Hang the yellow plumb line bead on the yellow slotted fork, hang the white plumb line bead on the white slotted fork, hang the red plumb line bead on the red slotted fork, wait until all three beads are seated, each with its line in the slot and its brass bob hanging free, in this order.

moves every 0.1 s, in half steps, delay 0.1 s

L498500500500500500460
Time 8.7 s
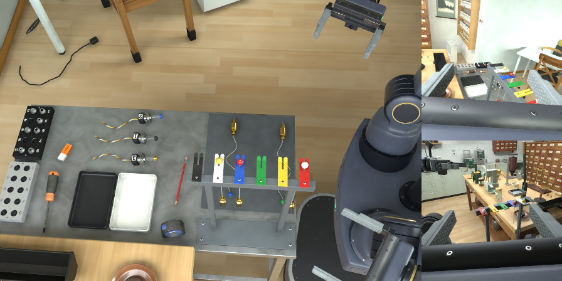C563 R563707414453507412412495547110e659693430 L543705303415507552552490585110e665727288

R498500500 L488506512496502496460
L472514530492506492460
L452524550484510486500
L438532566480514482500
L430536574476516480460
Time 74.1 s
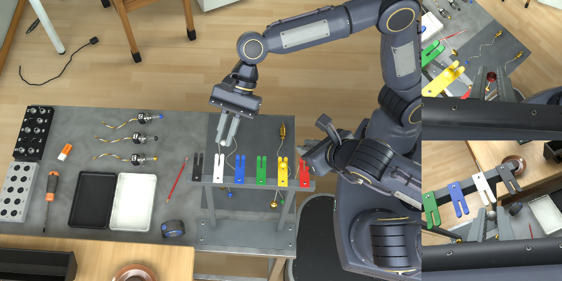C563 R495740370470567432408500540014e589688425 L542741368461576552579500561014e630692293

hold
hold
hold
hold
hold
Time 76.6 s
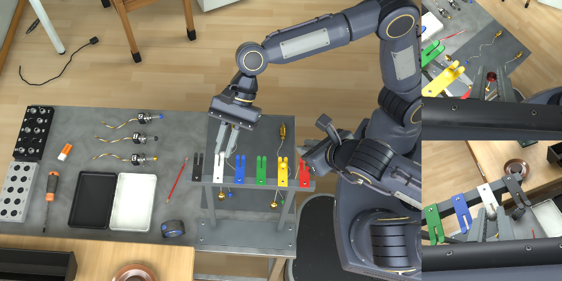C563 R495741362471567432408500540014e587688420 L542741368461576551579500561014e630692293

R500504480
R502506486
R502506492
R502502496
hold
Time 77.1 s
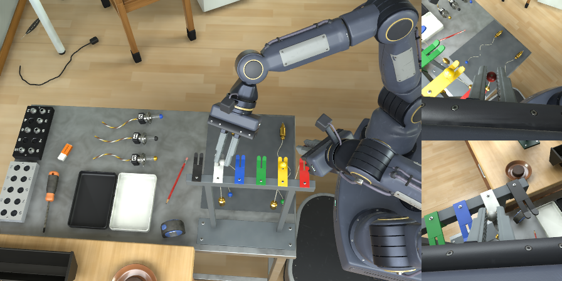C563 R495742358470567432408500540014e586689419 L542741368461576552579500561014e630692293

hold
hold
hold
hold
hold
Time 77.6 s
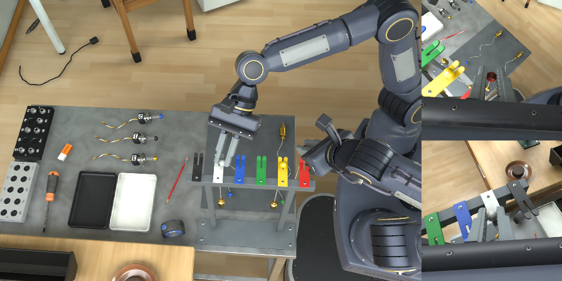C563 R494742358470567432408500540014e586689419 L543741368461576552579500561014e630692293

hold
hold
hold
hold
hold
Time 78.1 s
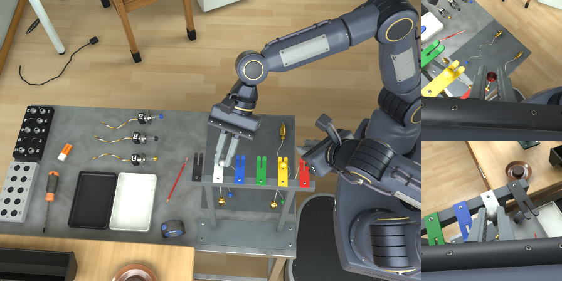C563 R494742358470567432408500540014e586689419 L543741368461576552579500561014e630692293

hold
hold
hold
hold
hold
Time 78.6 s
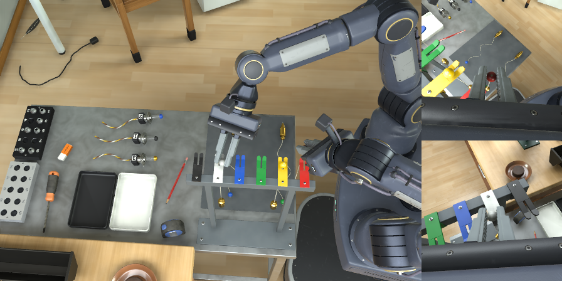C563 R494742358470567432408500540014e586689419 L543741368461576552579500561014e630692293

hold
hold
hold
hold
hold
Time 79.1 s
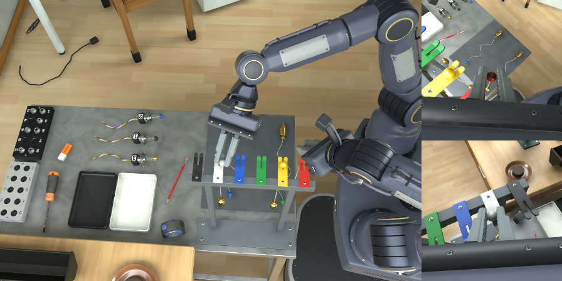C563 R494742358470567432408500540014e586689419 L543741368461576552579500561014e630692293

hold
hold
hold
hold
hold
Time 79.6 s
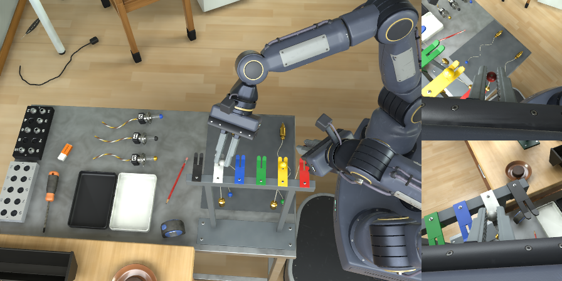C563 R494742358470567432408500540014e586689419 L543741368461576552579500561014e630692293

hold
hold
hold
hold
hold
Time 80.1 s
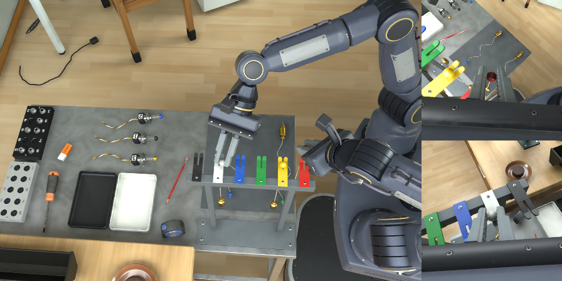C563 R494742358470567432408500540014e586689419 L543741368461576552579500561014e630692293

hold
hold
R502500504
R502500508500500500520
hold
hold
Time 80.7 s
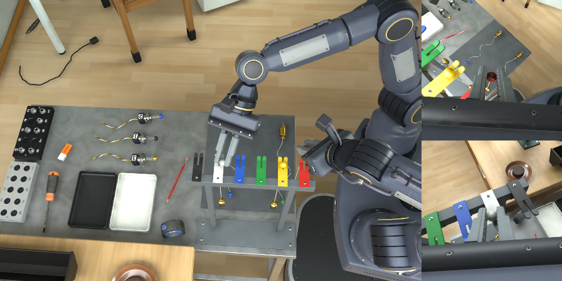C563 R495742358470567432408500540014e586689419 L543741368461576552579500561014e630692293

L502498502
hold
hold
hold
hold
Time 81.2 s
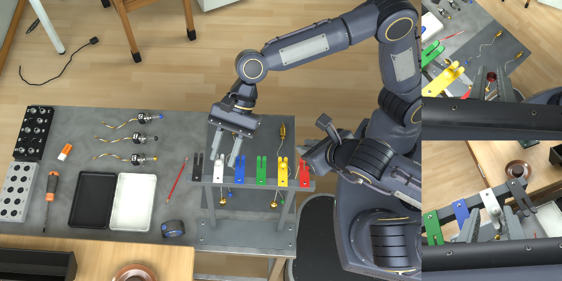C563 R494742359470567432408500540034e586689419 L542741368461576552579500561014e630692293

hold
hold
hold
hold
hold
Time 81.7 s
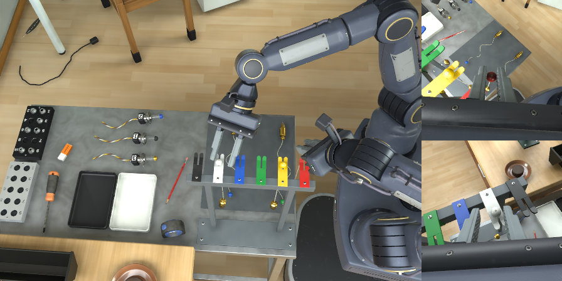C563 R494742359470567432408500540034e586689419 L542741368461576552579500561014e630692293

hold
hold
hold
hold
hold
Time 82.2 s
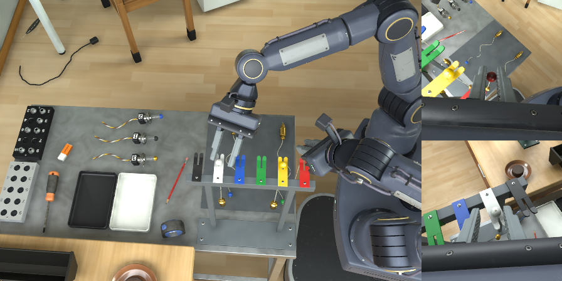C563 R494742359470567432408500540034e586689419 L542741368461576552579500561014e630692293

hold
hold
hold
hold
hold
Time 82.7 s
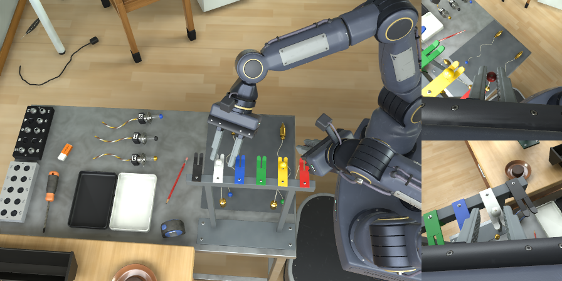C563 R494742359470567432408500540034e586689419 L542741368461576552579500561014e630692293

hold
hold
hold
hold
hold
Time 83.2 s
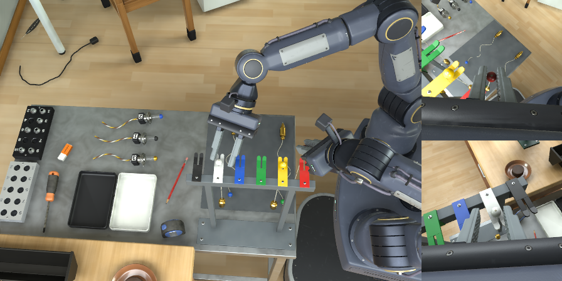C563 R494742359470567432408500540034e586689419 L542741368461576552579500561014e630692293

hold
hold
hold
hold
hold
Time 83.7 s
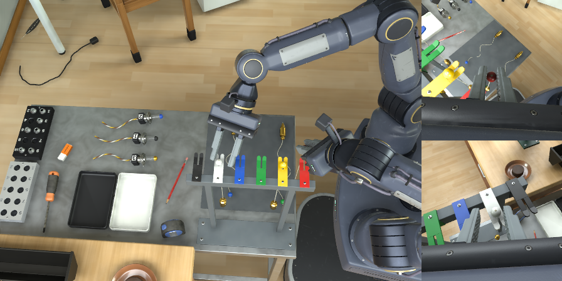C563 R494742359470567432408500540034e586689419 L542741368461576552579500561014e630692293

hold
hold
hold
hold
hold
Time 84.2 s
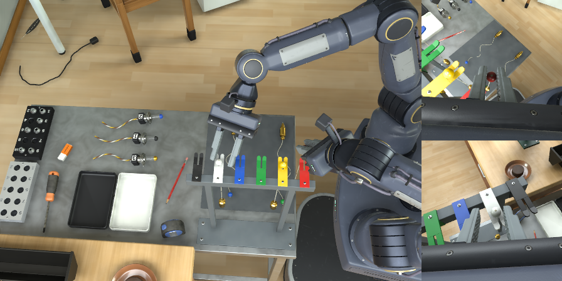C563 R494742359470567432408500540034e586689419 L542741368461576552579500561014e630692293

hold
hold
hold
R506488508
R510476518
